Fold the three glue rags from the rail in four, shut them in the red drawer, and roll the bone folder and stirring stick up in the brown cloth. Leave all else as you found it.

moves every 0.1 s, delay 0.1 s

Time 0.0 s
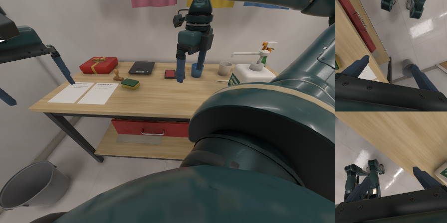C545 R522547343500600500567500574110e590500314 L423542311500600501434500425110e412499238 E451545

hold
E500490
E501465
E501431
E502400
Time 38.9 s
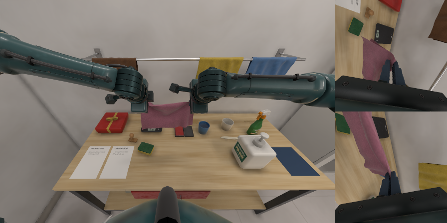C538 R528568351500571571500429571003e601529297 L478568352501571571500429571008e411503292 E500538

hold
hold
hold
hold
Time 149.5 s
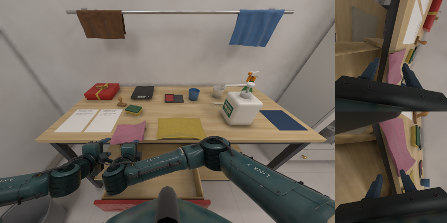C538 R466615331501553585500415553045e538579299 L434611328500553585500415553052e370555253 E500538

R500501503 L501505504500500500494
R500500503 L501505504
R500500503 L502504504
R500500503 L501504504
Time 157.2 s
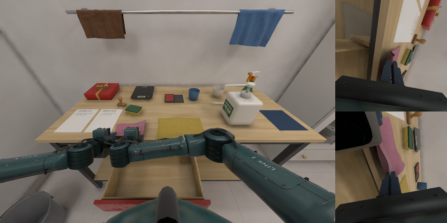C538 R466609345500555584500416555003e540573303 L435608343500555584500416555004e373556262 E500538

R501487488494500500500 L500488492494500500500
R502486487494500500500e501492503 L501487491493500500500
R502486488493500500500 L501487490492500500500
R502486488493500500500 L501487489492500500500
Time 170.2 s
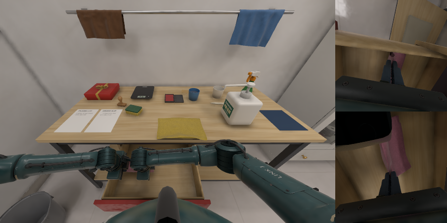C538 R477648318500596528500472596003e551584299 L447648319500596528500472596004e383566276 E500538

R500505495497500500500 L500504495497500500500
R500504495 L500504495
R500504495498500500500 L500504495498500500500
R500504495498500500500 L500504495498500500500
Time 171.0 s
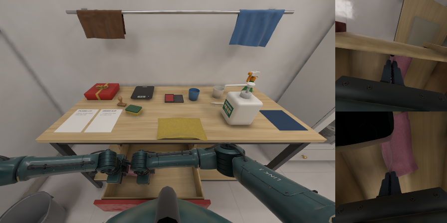C538 R477652314500597522500478597003e551586297 L447652315500598522500478598004e384567276 E500538

R500505496498500500500 L500505495498500500500
R500504495498500500500 L500504495498500500500
R500504495498500500500 L500504496498500500500
R500504495498500500500 L500504495498500500500
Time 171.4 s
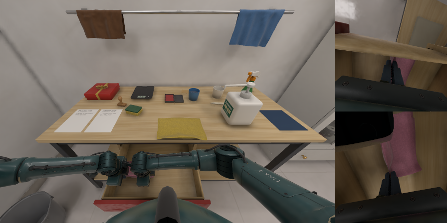C538 R477654312500598520500480598003e551587296 L447654313500598520500480598004e384568276 E500538

R500505496498500500500 L500505495498500500500
R500505496498500500500 L500505495498500500500
R500504495498500500500 L500504496498500500500
R500504495498500500500 L500504496498500500500
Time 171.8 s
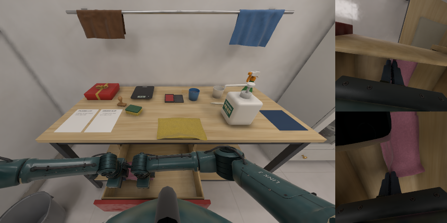C538 R477656311500599517500483599003e551588296 L447655311500599517500483599004e384569276 E500538

R500504495498500500500 L500504495498500500500
R500504496498500500500 L500504495498500500500
R500504495498499500500 L500504495498500500500
R500504495 L500504495498500500500
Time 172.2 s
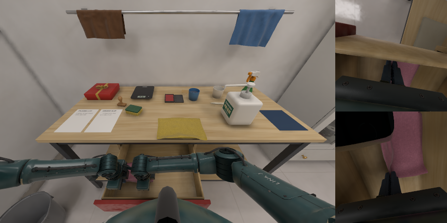C538 R477657309500599514500486599003e550589295 L447657309500599514500486599004e384569276 E500538

R500504495498500500500 L500504495
R500504495 L500504495499500500500
R500504495 L500504495498500500500
R500504495499500500500 L500504495
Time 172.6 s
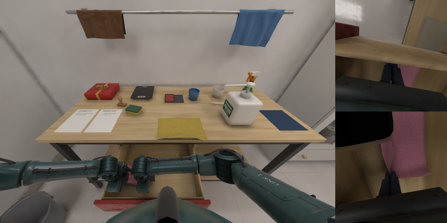C538 R477659306500599513500487599003e550590294 L447659307500599512500488599004e385570276 E500538

R500504496498500500500 L500504495498500500500
R500504495498500500500 L500504495
R500504495498500500500 L500504495
R501504495498500500500 L500504495498500500500
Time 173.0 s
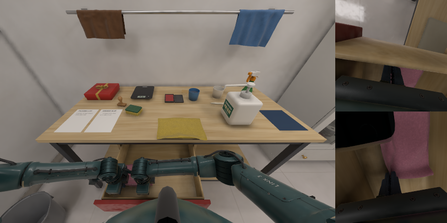C538 R477660305500599511500489599003e550591293 L447660305500599511501489599004e385571275 E500538

R501504495498500500500 L499504495
R500503496
R500502498 L500501499
hold
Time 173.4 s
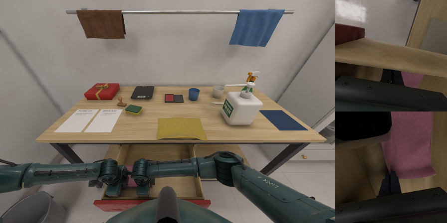C538 R477661303500600509500491600004e550592293 L446661303500600509500491600004e385571275 E500538

hold
R500500500
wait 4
R500500500
hold
hold
hold
R500501500500500500521 L500500500500500500520
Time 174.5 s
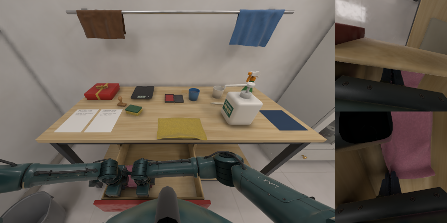C538 R477661303500600509500491600003e550592293 L447661303500600509500491600004e385571275 E500538

hold
R501503499
hold
hold
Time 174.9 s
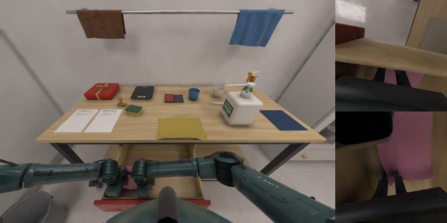C538 R477661303500600509500491600024e550592293 L447661303500600509500491600024e385571275 E500538

hold
L500499500
R500499500
R500498500 L500498500
R500497500 L500498500
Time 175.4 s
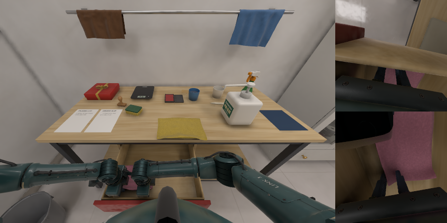C538 R477661303500600509500491600024e551592293 L447661303500600509500491600024e385571275 E500538

R500497500 L500497500
R500496500 L500496500
R500494500 L500494500
R500490500 L500491500
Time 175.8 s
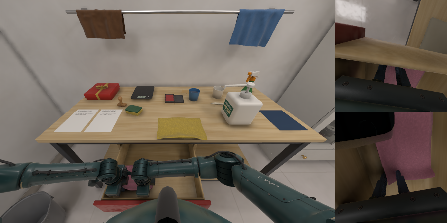C538 R477660303500600509500491600024e551591293 L447660303500600509500491600024e384570275 E500538

R500488500 L500488500
R500485500 L500485500
R500483501 L500483500
R500480502 L500480501
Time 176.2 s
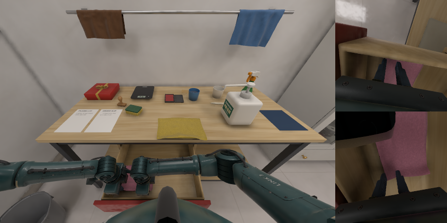C538 R477654303499600509500491600024e552589295 L447654303500600509500491600024e383568274 E500538

R501478502 L500478502
R502473504 L500473505
R503468506 L500468507
R504466508 L500465509
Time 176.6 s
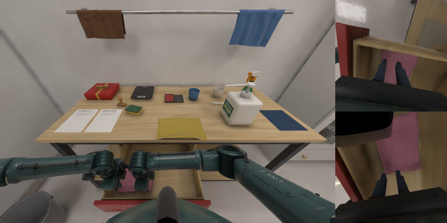C538 R478644304499600509500491600024e553585298 L446644305500600509501491600024e381563274 E500538

R505465510 L500464509
R506465510500498499500 L501465509500497499500
R507466510500495499500 L501467510500494499500
R511468510501492499500 L503469510500490499500e500488505
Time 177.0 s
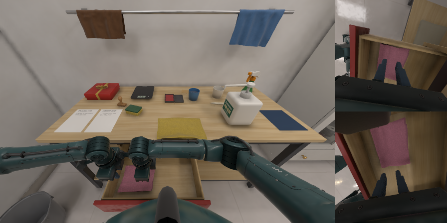C538 R480629308500600509498491600024e555579302 L447629308500600509498491600024e379557274 E500538

R516468512501490498500 L505470510501488499500e501487507
R521468512502489498500e518476511 L508470510502486499500
R525469513502489498500e523477509 L510470510502486498500
R530469513501488498500 L512471511501486498500
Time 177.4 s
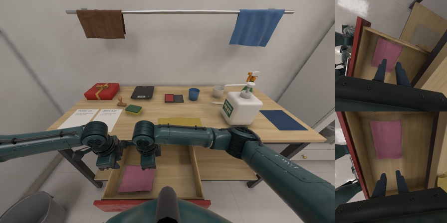C538 R487615313500599511483489598024e562570306 L449616312500599511480489597024e381553278 E500538

R533469514501488498500e532472506 L514471512501486498500
R537469515501488498500e537466505 L515471512501486499500
R539470515501489498500 L516472512501486499500
R536474513501491499500 L515476511501488499500
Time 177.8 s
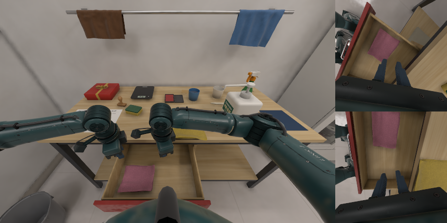C538 R502602319501599513467488593024e577558307 L455604317500599513460489591024e385549284 E500538

R528480511501493499500 L512481509501491499500
R517489507501495499500 L506490505501495499500
R507495503 L503496502
hold
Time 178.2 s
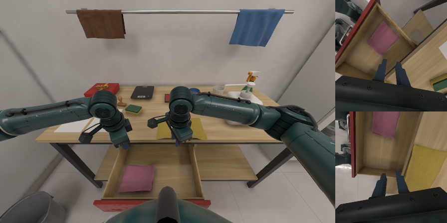C538 R512595322500599514458487590024e584555306 L459597320500599514450488586024e388548288 E500538

L500500500500500500500
hold
hold
R499501500
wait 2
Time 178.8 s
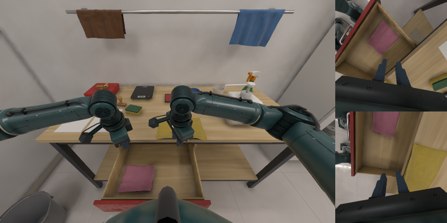C538 R511595322500599514458487590024e584555306 L459597320500599514450488586024e388548288 E500538

hold
R503500508499497500518 L505500501500497500518
R506501516499493499500 L512500503500493499500
R510501526499488498500 L520501506501489498500
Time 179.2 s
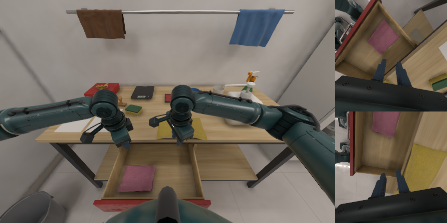C538 R513595325500599513454488588035e585555306 L461597321500599514446488584035e390548290 E500538

R512501531499484498500 L525501507501487498500
R512501534499483498500 L528501508501486498500
R512501534499483498500 L529502510501485498500
R510502533499483498500 L530502511501485498500
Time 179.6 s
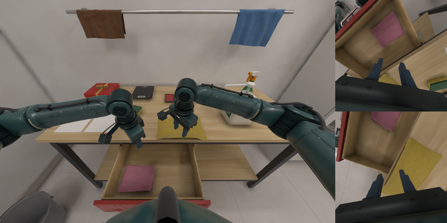C538 R518595339500599511434492575042e586553305 L472597324500599515430489571042e400550297 E500538

R508502532499483498500 L530502512501485497500e528501517
R507502531499483498500 L531503513501485497500e529500516
R506502531500482499500 L531503513501485498500
R504503530500482499500 L532503513501485498500
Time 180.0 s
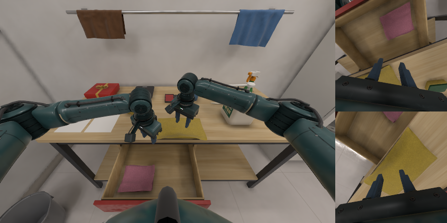C538 R521596352500600509417495556042e583551307 L485599329500599516416491554042e412551304 E500538

R503504529499483498500 L533503514501485497500
R500505528499483498500 L534505515501484497500
R500507527499483498500 L534506516501484497500
R500510526499483499500 L535508517501484497500
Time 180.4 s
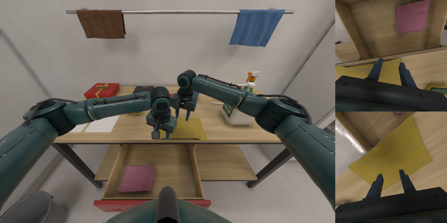C538 R522598364500600507406498534042e576550309 L499601335500599517406494533042e427553309 E500538

R499513526499483499500 L536509519501483497500
R498515525500482499500 L537511520501483497500
R498516523500483499500 L536511520501484497500
R498514519500486499500 L529510517500487497500
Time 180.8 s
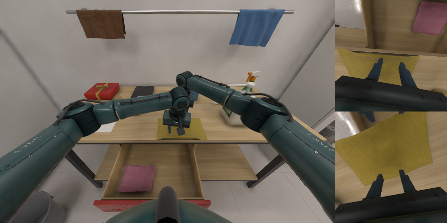C538 R521604374500600505401499510042e565551311 L515605343499599517400498509042e444555311 E500538

R498511513500490499500 L522507513500490498500
R498506507500494499500 L511504507501495499500
L504501502
hold
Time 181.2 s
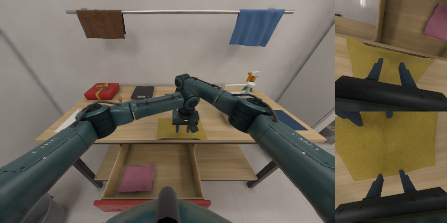C538 R521607378501600505400501500042e558551311 L520607347500599517400500500042e451556310 E500538

hold
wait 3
L500500501
hold
hold
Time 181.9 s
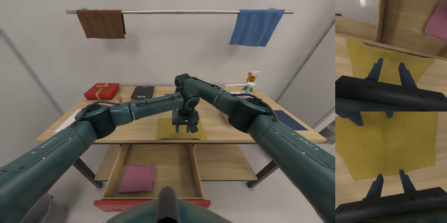C538 R521607378501600505400501500042e559551311 L520607347500598517400500500042e451556310 E500538

hold
R500503500 L500502499
R500506500 L500505499e498499500
R499510500 L499510499
R499512500500500501500 L499511499
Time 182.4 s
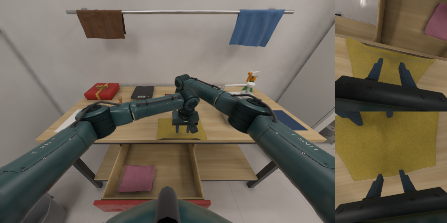C538 R521609378501600505400501500042e558552311 L520608347500598518400500500042e450556310 E500538

R499514500 L499513498
R500514500 L500512499500500499500
R499511500 L500511499
R500508500 L499508499
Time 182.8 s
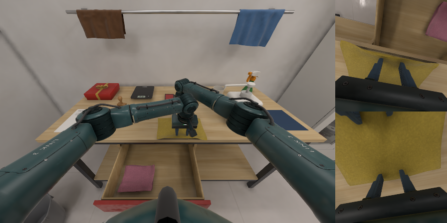C538 R520614378500600505400500500042e557555310 L520613346500598517400500500042e450559310 E500538

R500504500
hold
hold
hold
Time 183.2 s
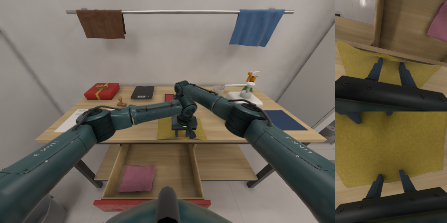C538 R520615378500600505400500500042e557556310 L520615346501598518400501500042e450559309 E500538

hold
R500501500 L500501500
R500502500 L500502500
R500503500 L500503500
L500503500
R501504500 L501503500
L500504501
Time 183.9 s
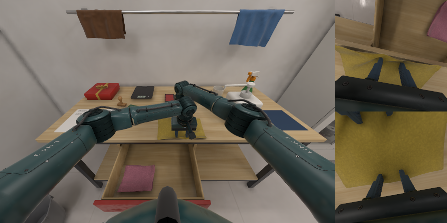C538 R520615378500600505400500500042e557556310 L520615346501598518400501500042e450560310 E500538

hold
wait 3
R500504500500500500495 L500504500499500500495
hold
R500504500500500500495 L500503500500500500495
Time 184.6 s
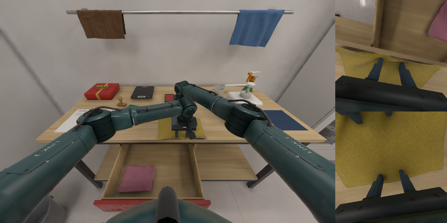C538 R520615378500600506400500500038e557556310 L520615346501599517400501500037e450560310 E500538

hold
R501504500500500500495 L500504501500500500495
hold
R500504500499500500495 L499504501499499500495
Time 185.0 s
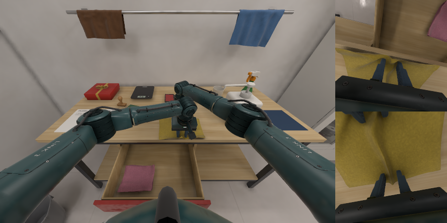C538 R520615378500600506400500500028e557556310 L520615347501598518400501501028e450560310 E500538

hold
R500504500500500500495 L499504500500500500495
hold
R501504501500500500495 L499504500500500500495
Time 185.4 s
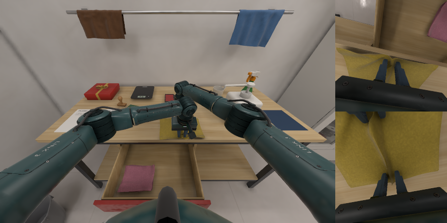C538 R520615378500600506400500500019e557556310 L520615347501598518400501500020e450560310 E500538

hold
R500505500500500500495 L500504500499500500495
R500504500
R500504500500500500497 L500504500500500500497
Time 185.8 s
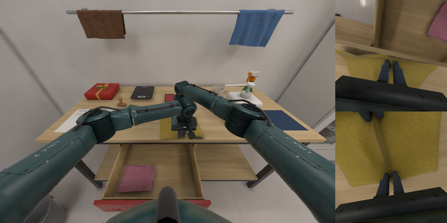C538 R520615378500600506400500500010e557556310 L520615347501598517400501500011e450560310 E500538

hold
R500504500499500500497 L500504500500500500497
hold
hold
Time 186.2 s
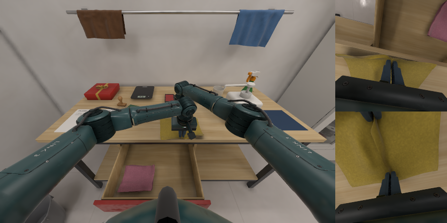C538 R520615378500600505400500500002e557556310 L520615347501598518400501500004e450560310 E500538

hold
hold
R500504500500500500505 L500504500499500500505
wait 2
R500505500
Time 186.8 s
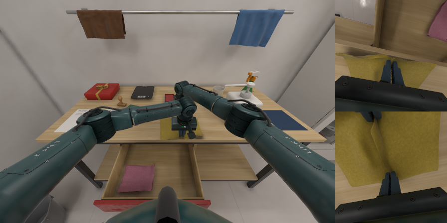C538 R520615378500600505400500500003e557556310 L520615347501598517400501500005e450560310 E500538

hold
R500504500
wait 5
R500502500 L500502500
R500499500 L500499500
R500495501 L500495500500500501500
R500490501 L500490500
R500488500 L500488500
R500488500 L500488500500500500505
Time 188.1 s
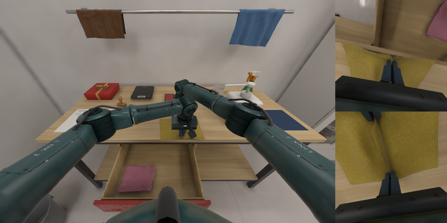C538 R520613378500600505400500500002e558554310 L520612346500598517400500500003e450558310 E500538

R500488500 L500488500
R500488500 L500488500
R500490500 L499491500
R500493500 L500493501
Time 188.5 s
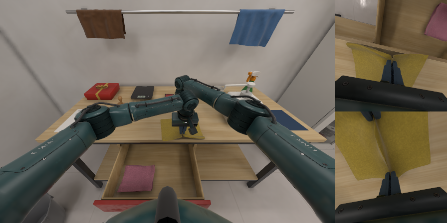C538 R520608378500600505400500500002e558552311 L520608346500598517400500500003e450556310 E500538

hold
L500499500
hold
hold
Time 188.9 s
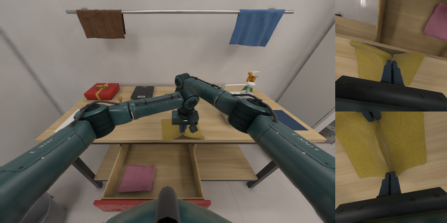C538 R520606378500600505400500500002e559552311 L520606346500598517400500500003e450556310 E500538

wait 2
R500497500 L500497500
R500494499 L500494499
R500490498 L500490498
R500488497 L500488497
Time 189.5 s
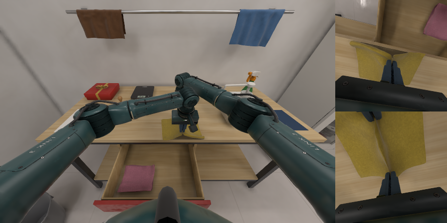C538 R520605378500600505400500500002e559551311 L520605346500598517400500500003e449555310 E500538

R500486497 L500486497
R500486497 L500486497
R500486498 L500486497
R500486497 L500486497
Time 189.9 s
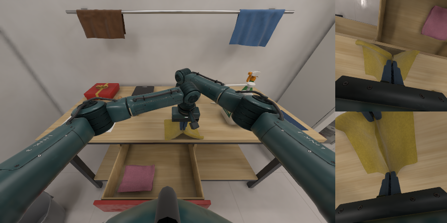C538 R520599376500600505400500500002e561548311 L520599345500598518400500500003e449552311 E500538

R500486497 L500486497
R500486497 L500486497e500490501
R501486497 L501486497e500489501
R501487498 L500487497
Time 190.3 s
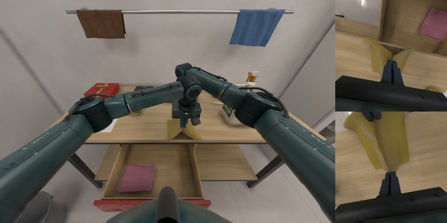C538 R520594375500600505400500500002e563546311 L520594344500598518400500500003e449549311 E500538

R500490498 L500490497
R499492498 L500492499
R500496499 L500496499
hold
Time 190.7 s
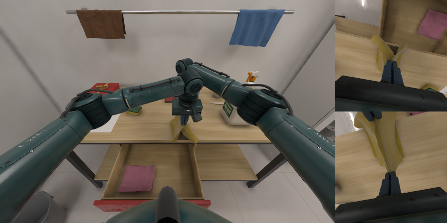C538 R520589374500600505400500500002e563545311 L520589343500598517400500500003e449547311 E500538

R500500500 L500500500
hold
hold
R500503502 L500502501
R500506503 L500505502
